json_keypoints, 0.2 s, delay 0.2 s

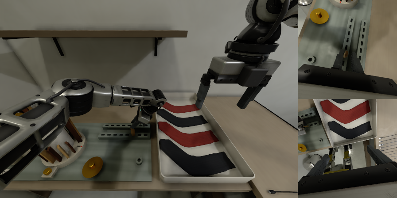R 353 -197 375, 0 0 -100, 0 -100 0, 110. L 481 92 132, -1 58 -81, 100 1 0, 22. Base. Camera 128 2 548, 82 2 -58, 2 -100 0
{"right": {"points": [352.7, -196.6, 495.4, 352.8, -131.6, 375.4, 352.8, -261.6, 375.4]}, "left": {"points": [482.0, 21.8, 229.0, 502.0, 92.2, 131.6, 460.3, 91.6, 131.5]}, "base": [0.0, 0.0, 0.000]}

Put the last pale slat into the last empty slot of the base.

{"left": {"points": [481.7, 22.9, 211.2, 502.0, 93.1, 113.7, 460.2, 92.6, 113.6]}, "base": [-0.1, 0.1, 0.000]}
